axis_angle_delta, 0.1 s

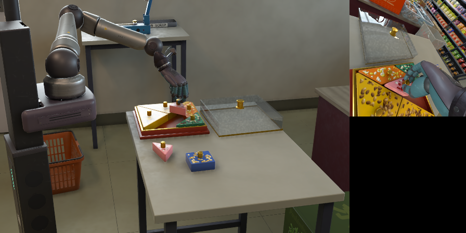R 524 24 99, -1 2 -100, 47 -88 -3, 10, tips 16 37 124, 22 61 123, 4 61 122, -10 40 66, -21 39 60. Base. Camera -332 -1574 792, 43 82 -39, 88 -47 0

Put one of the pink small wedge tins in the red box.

position: 0.0 0.0 -0.2; rotation: -0.12 0.11 -0.99 0.5; gripper: 0.0; thumb: 0.0 1.2 -0.4; index: -0.1 -0.5 -0.2; middle: 0.0 -0.6 -0.3; little: 0.0 0.0 -0.1
base: 0.0 0.0 0.0
